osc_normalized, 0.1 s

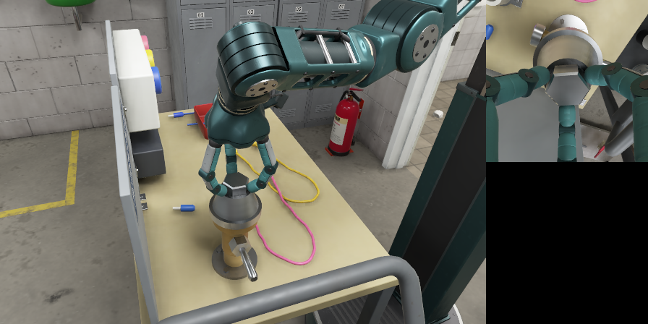R 610 36 208, 0 -1 -100, 18 98 -1, 40, tips 0 -28 151, 25 14 152, -25 14 152. Camera 782 454 583, -32 -73 -60, -92 39 3

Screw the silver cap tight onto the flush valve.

[0.000, 0.000, 0.000, 0.000, 0.000, 0.000, 0.39, 0.000, 0.000, 0.000, 0.000, 0.000, 0.000, 0.000, 0.000, 0.000]
